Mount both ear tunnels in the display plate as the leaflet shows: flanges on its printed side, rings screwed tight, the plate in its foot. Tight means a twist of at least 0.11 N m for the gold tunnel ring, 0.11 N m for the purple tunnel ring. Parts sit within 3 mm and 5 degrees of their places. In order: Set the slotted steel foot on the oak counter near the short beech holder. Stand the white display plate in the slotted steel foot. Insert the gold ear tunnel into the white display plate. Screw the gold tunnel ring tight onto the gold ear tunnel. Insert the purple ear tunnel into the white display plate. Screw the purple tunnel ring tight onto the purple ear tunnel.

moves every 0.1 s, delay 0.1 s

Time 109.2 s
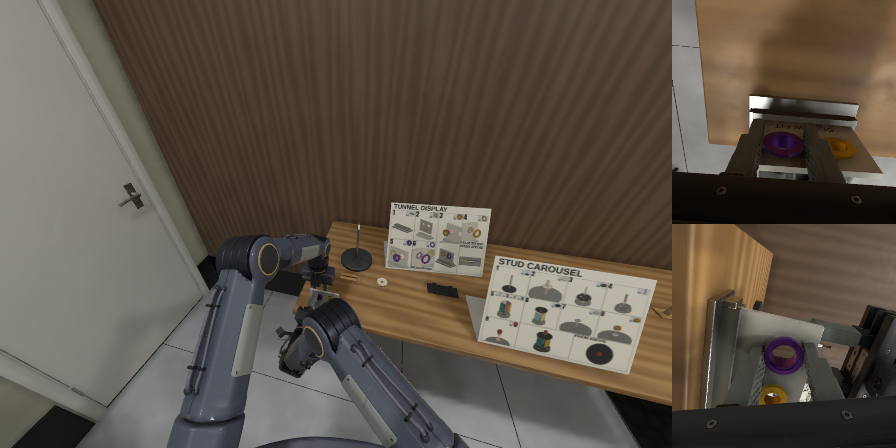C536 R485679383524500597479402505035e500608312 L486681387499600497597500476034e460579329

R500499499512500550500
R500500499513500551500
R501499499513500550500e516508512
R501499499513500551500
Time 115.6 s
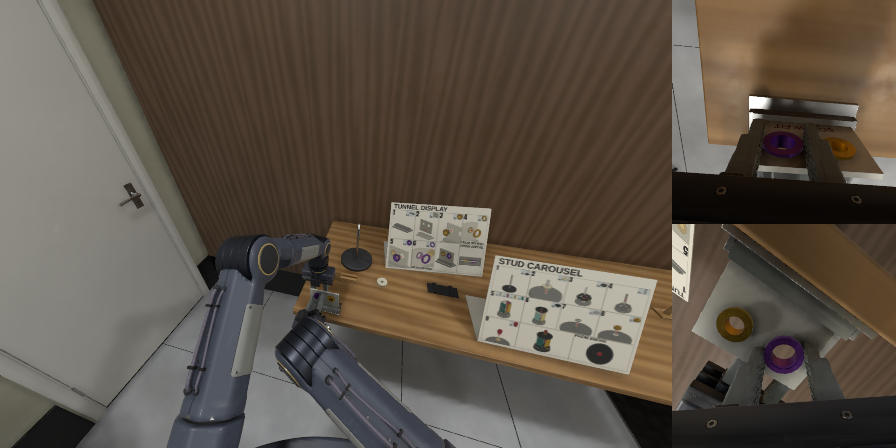C536 R485679383524500597420556520035e489607300 L486681387499600497597500477034e460579329

R501499499512500550500
R501499499512500551500e512499513
R501500499512500550500
R501500499513500550500
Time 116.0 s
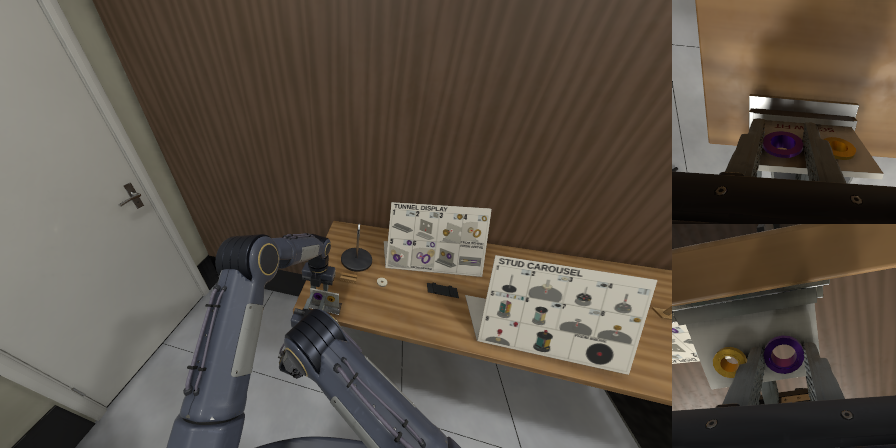C536 R485679383524500597404482523035e493607304 L486681387499600497597500477034e460579329

R500499499513500550500
R500499499513500551500e514503514
R501499499512500550500
R501500499512500551500
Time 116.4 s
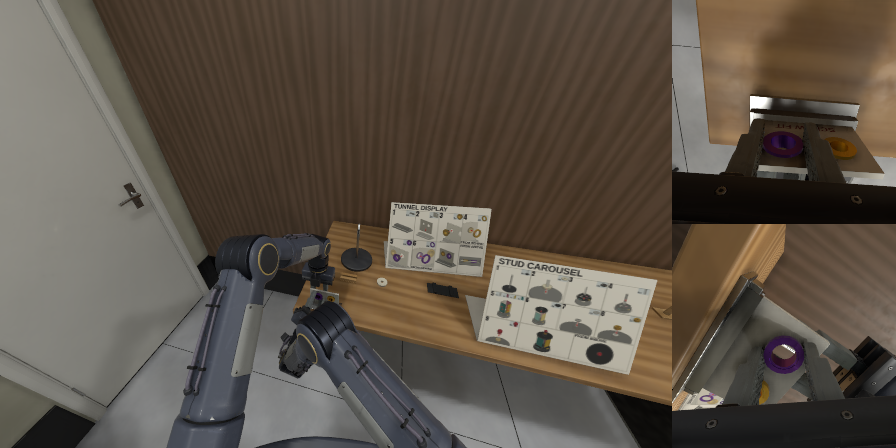C536 R485679383524499597444418513035e498607309 L485681387499600497597500476034e460578329

R500499499512500550500
R500499499512500550500
R500499500513500551500e518506514
R501499499513500550500
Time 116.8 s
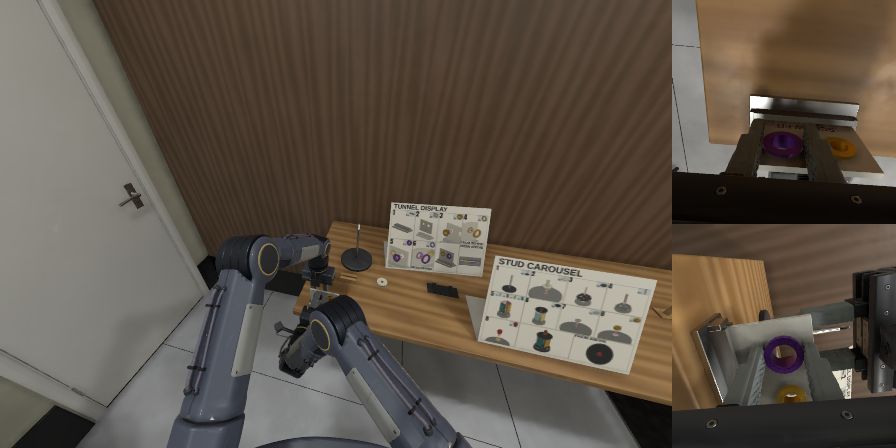C536 R485679383524500597516401496035e503609314 L485681387499600497597500476034e460579329

R501499499513500550500
R500499499513500550500
R500499499512500550500e511507508
R501499499512500549500e508503505
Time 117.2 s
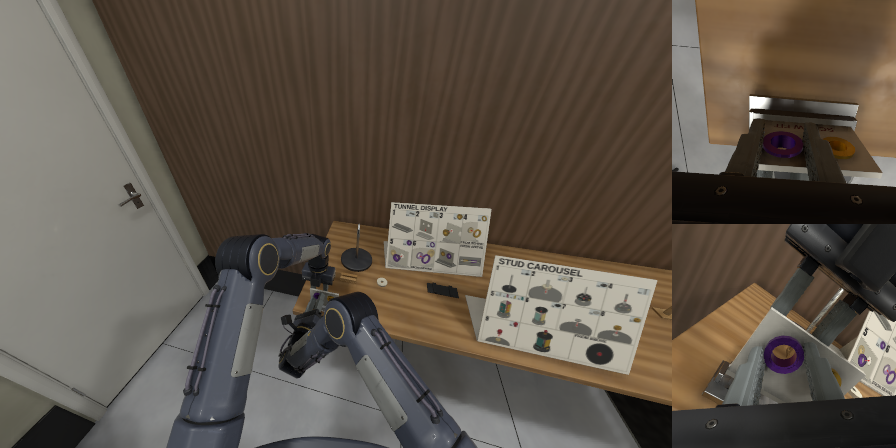C536 R485679383524500597579442480035e510612319 L485681387499600497597500476034e460578329

R501499499512500545500
R501499499510500538514
R501499499506500523507
R501499499502500509500
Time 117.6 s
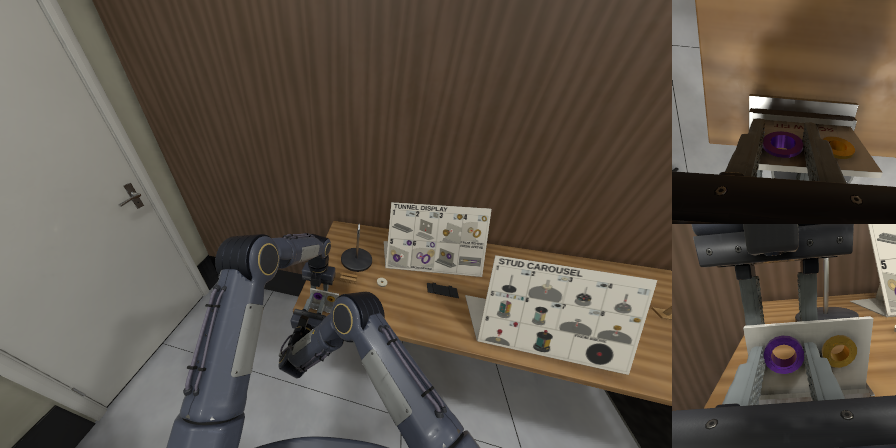C536 R485679383524500597597505476035e514614322 L486681387499600497597500476034e460578329

hold
hold
hold
R500500499500500497500
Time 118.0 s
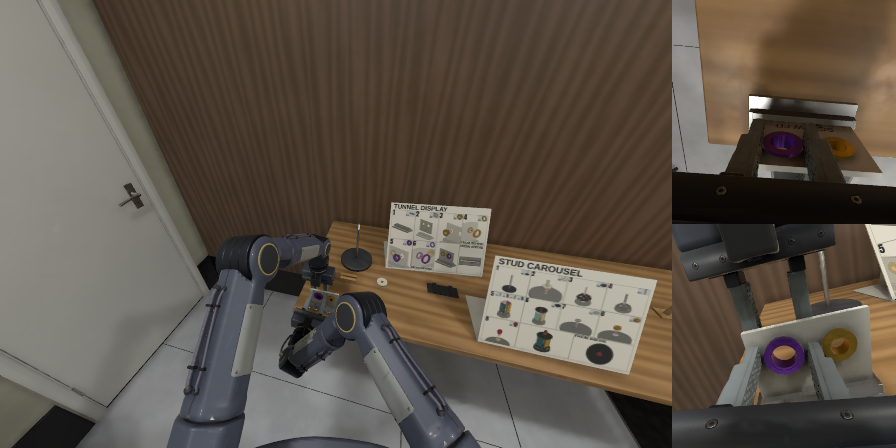C536 R485679383524501597596514476042e515614322 L486681387499600497597500477034e460579329

R500500498496500484500
R500499498492500469500
R500498498490500458500e487494492
R500499497488500452500
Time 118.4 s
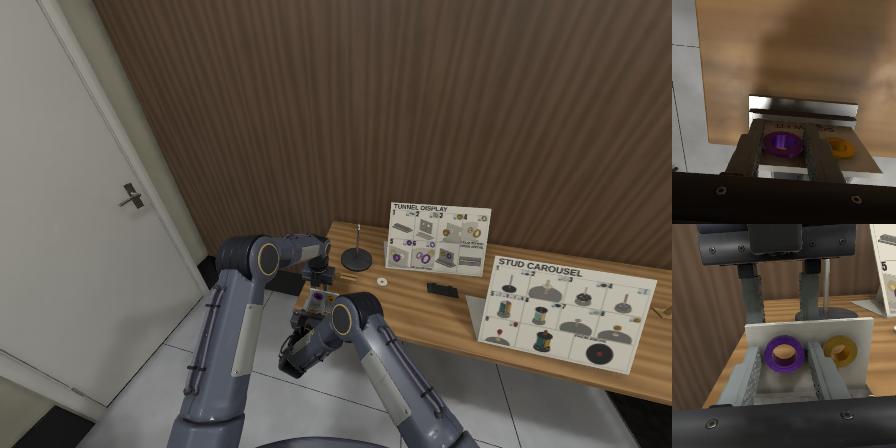C536 R485679382524500597597490476042e512613321 L486681387499600497597500477034e460579329

R501499497487500450500
R501499498487500449500
R501499499487500449500
R500499499487500450500e487497490
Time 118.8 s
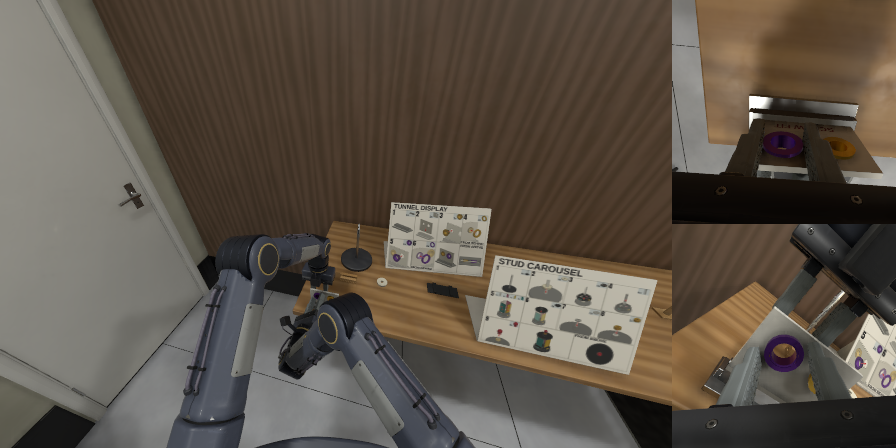C536 R485679382524500597563424485042e505609316 L486681387499600497597500477034e460579329

R500499499487500449500
R501499499488500450500
R501499498488500450500
R501499498488501451500e489500490
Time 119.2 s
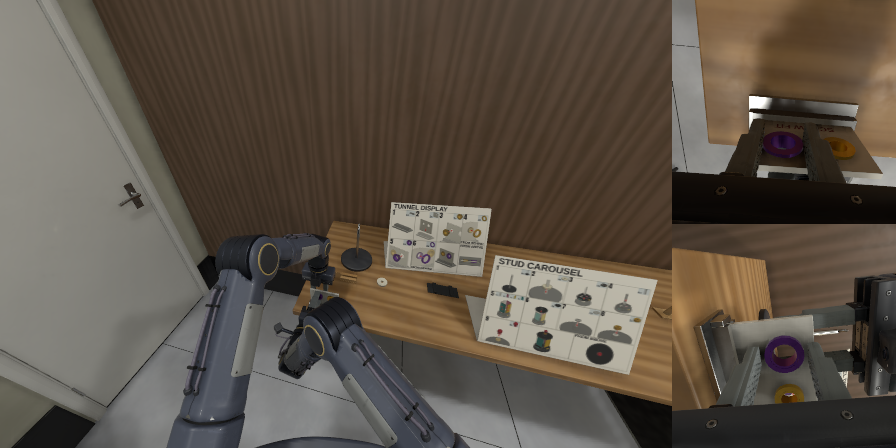C536 R484679382523500597492400502042e499607310 L486681387499600497597500477034e460579329

R501499499487501450500
R500499499487500449500
R500499499487500449500
R501500498487500449500e492500491
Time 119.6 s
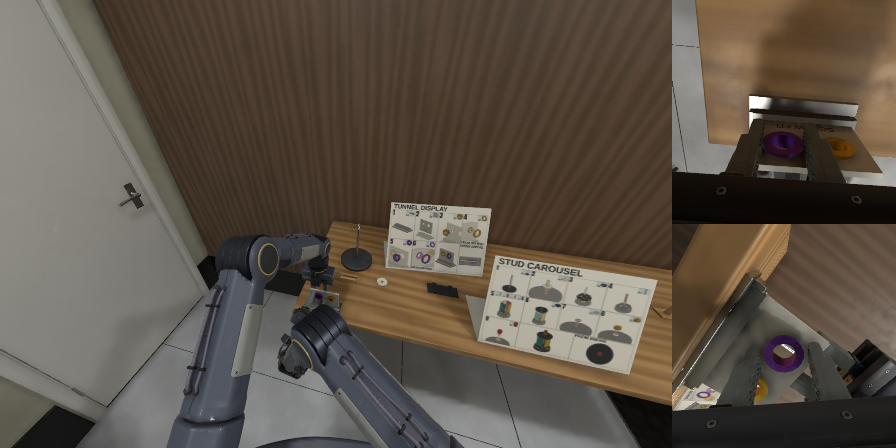C536 R484679382524500597427434518042e494607305 L486681387499600497597500477034e460579329

R501499499487500449500
R501499499488500451500
R500499499487500450500
R501499499487500449500
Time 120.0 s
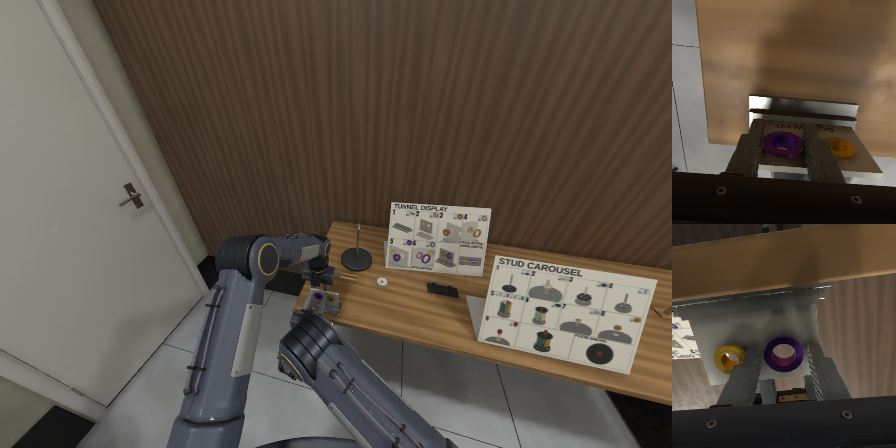C536 R484679382524500597403506524042e490607301 L486681387499600497597500477034e460578329

R501499499487500450500e494502493
R501499498487499449500
R501499499488500450500
R501499499488500451500
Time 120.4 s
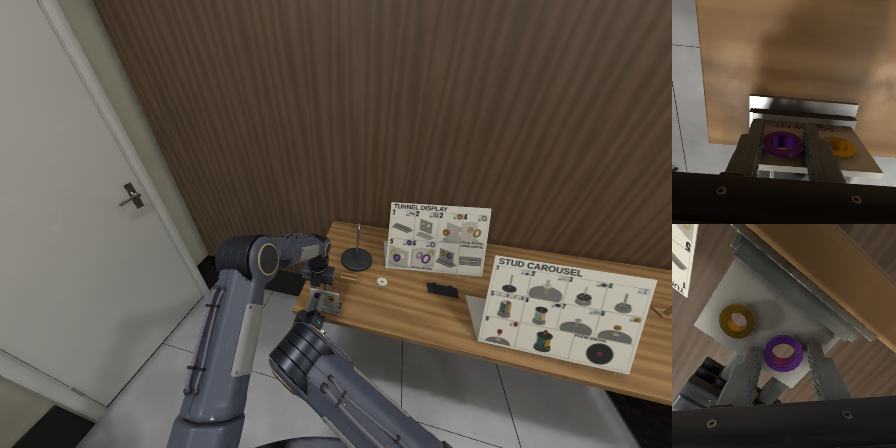C536 R485679382524500597436575516042e487607297 L486681387499600497597500477034e460578329

R501500500487500449500e496503495
R501499501487500451500e500500500
R501499501488500455500
R501499500491500463500e499502499
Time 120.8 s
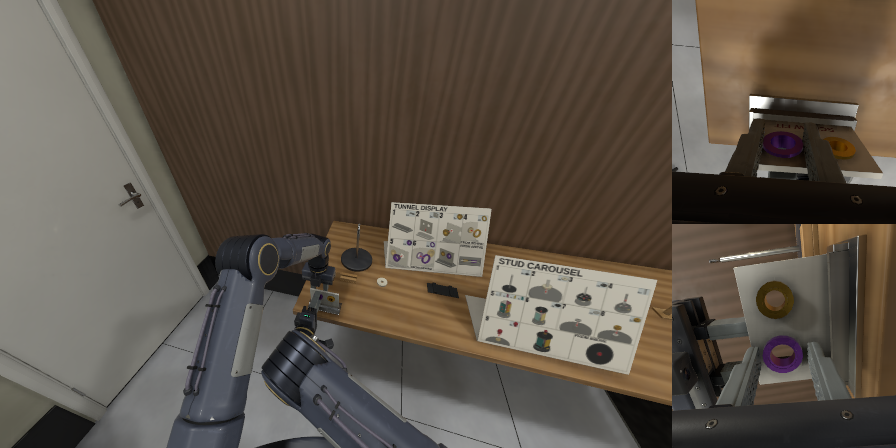C536 R485679382524500597505600499042e485608294 L486681387499600497597500477034e460579329

R501499499495500477500
R501499499498500492500
hold
R501499499500500501460
